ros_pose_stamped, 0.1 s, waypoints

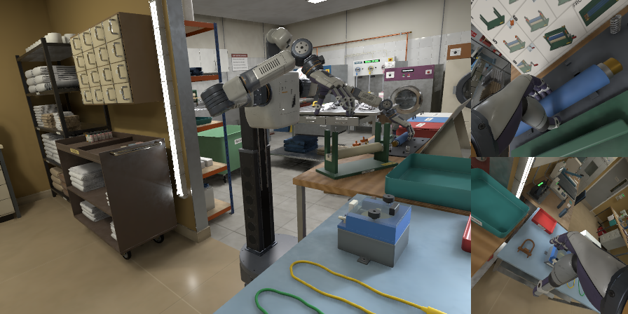R 518 -340 325, 0 0 -100, 100 0 0, 96, tips 15 -12 123, 21 106 124, 4 106 125, -13 107 122, -28 104 102. L 497 648 33, 0 0 -100, -100 2 0, 53, tips 15 -13 124, 21 -80 125, 4 -81 126, -13 -81 121, -27 -84 109. Base. Camera 926 -1238 444, -67 69 -26, 73 68 -8
right_pose: {position: {x: 0.5176, y: -0.3397, z: 0.3246}, orientation: {x: 0.707, y: 0.707, z: 0.000, w: 0.000}}
right_gripper: {position: 0.0960}
right_thumb: {thumb_x: 0.0150, thumb_y: -0.0120, thumb_z: 0.1231}
right_index: {index_x: 0.0211, index_y: 0.1056, index_z: 0.1242}
right_middle: {middle_x: 0.0040, middle_y: 0.1063, middle_z: 0.1253}
right_ring: {ring_x: -0.0125, ring_y: 0.1067, ring_z: 0.1216}
right_little: {little_x: -0.0281, little_y: 0.1044, little_z: 0.1022}
left_pose: {position: {x: 0.4969, y: 0.6485, z: 0.0333}, orientation: {x: -0.701, y: 0.713, z: 0.000, w: 0.001}}
left_gripper: {position: 0.0526}
left_thumb: {thumb_x: 0.0150, thumb_y: -0.0129, thumb_z: 0.1244}
left_index: {index_x: 0.0210, index_y: -0.0805, index_z: 0.1254}
left_middle: {middle_x: 0.0043, middle_y: -0.0807, middle_z: 0.1256}
left_ring: {ring_x: -0.0125, ring_y: -0.0812, ring_z: 0.1212}
left_little: {little_x: -0.0273, little_y: -0.0836, little_z: 0.1095}
base: {forward: 0.0000, left: 0.0000, turn_left: 0.000}

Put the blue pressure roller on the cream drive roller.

right_pose: {position: {x: 0.5172, y: -0.3394, z: 0.3243}, orientation: {x: 0.707, y: 0.707, z: 0.000, w: 0.000}}
right_thumb: {thumb_x: 0.0149, thumb_y: -0.0120, thumb_z: 0.1231}
left_pose: {position: {x: 0.4964, y: 0.6476, z: 0.0340}, orientation: {x: -0.700, y: 0.714, z: -0.001, w: -0.004}}
left_gripper: {position: 0.0446}
left_thumb: {thumb_x: 0.0150, thumb_y: -0.0169, thumb_z: 0.1244}
left_index: {index_x: 0.0210, index_y: -0.0755, index_z: 0.1254}
left_middle: {middle_x: 0.0043, middle_y: -0.0757, middle_z: 0.1256}
left_ring: {ring_x: -0.0125, ring_y: -0.0762, ring_z: 0.1212}
left_little: {little_x: -0.0273, little_y: -0.0803, little_z: 0.1095}
base: {forward: 0.0000, left: 0.0004, turn_left: 0.001}
